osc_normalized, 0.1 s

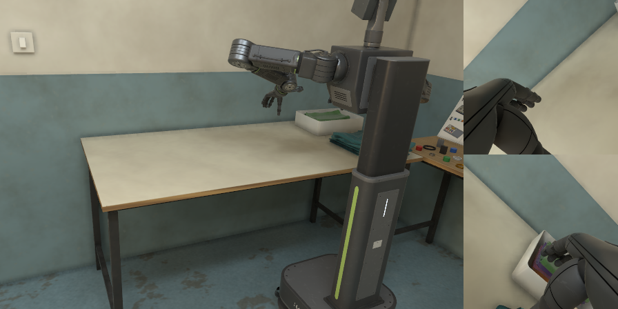R 436 -219 219, 14 0 -99, 99 0 14, 81, tips 12 -10 103, 18 89 104, 3 90 105, -11 90 103, -23 88 86. L 439 162 216, 14 0 -99, -99 1 -14, 81, tips 12 10 103, 18 -88 105, 3 -90 105, -10 -91 103, -24 -88 86. Base. Camera -1070 1162 658, 83 -43 -36, -44 -89 6

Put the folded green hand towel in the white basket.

[0.001, 0.002, 0.000, 0.000, 0.000, 0.000, -1.00, 0.000, 0.000, 0.000, 0.000, 0.000, 0.000, 0.000, 0.000, 0.000, 0.000, 0.000, 0.000, 0.000, 0.000, 0.000, 0.001, 0.002, -0.001, 0.000, 0.000, 0.000, -1.00, 0.000, 0.000, 0.000, 0.000, 0.000, 0.000, 0.000, 0.000, 0.000, 0.000, 0.000, 0.000, 0.000, 0.000, 0.000, -0.061, 0.101, -0.001]
